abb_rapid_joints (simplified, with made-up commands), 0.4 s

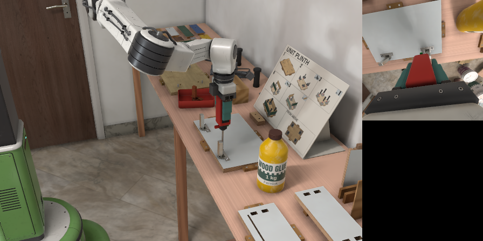R joints 85 85 -116 133 67 -76 -130, 666 -181 164, 0 -2 -100, 3 -100 2, 46. Torso joints 554. Camera 204 -1327 864, 23 83 -51, 96 -28 -3
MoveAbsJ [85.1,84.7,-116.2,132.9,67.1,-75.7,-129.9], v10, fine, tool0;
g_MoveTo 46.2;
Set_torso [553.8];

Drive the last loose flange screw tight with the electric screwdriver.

MoveAbsJ [85.1,83.9,-117.3,132.4,65.4,-75.2,-129.6], v20, fine, tool0;
g_MoveTo 36.6;
Set_torso [553.0];
